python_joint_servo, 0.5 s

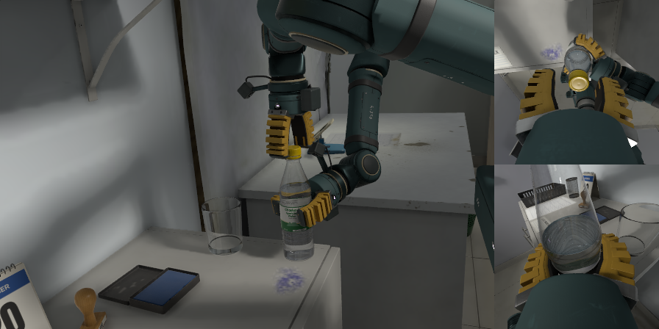R joints 27 60 22 126 122 49 -28, 510 3 95, 55 81 -18, 83 -56 0, 53. L joints 18 58 65 103 113 -81 -127, 505 -6 219, 0 0 -100, -33 -95 0, 57. Torso joints 107. Camera 298 774 427, 34 -90 -28, -94 -33 -8
right.servo_j([0.471, 1.051, 0.379, 2.204, 2.123, 0.852, -0.481])
right.gripper.move(0.053)
left.servo_j([0.309, 1.005, 1.135, 1.798, 1.976, -1.419, -2.209])
left.gripper.move(0.057)
torso.move(0.107)

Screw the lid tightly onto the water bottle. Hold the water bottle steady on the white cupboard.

right.servo_j([0.469, 1.051, 0.380, 2.204, 2.125, 0.852, -0.480])
right.gripper.move(0.041)
left.servo_j([0.377, 0.885, 1.219, 1.929, 1.920, -1.310, -2.140])
left.gripper.move(0.056)
